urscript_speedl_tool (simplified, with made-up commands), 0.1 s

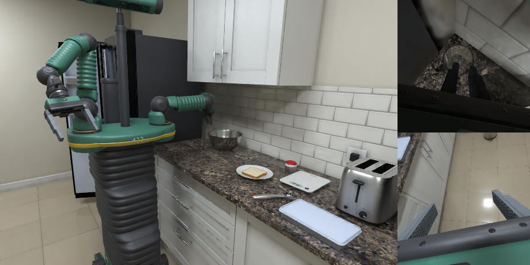R -419 198 794, 56 73 -38, -62 7 -78, 110. L 98 366 1902, 24 87 42, 86 0 -50, 21. Base. Camera 1429, 1 23 97, 100 -2 0

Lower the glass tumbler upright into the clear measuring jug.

right: speedl(in_tool([-0.001, -0.001, -0.003, 0.00, 0.00, 0.00]), a=5)
right: rq_move(0)
left: speedl(in_tool([0.011, -0.026, 0.053, 0.12, -0.17, -0.40]), a=5)
left: rq_move(207)
set_base([0.000, 0.000, 0.00])
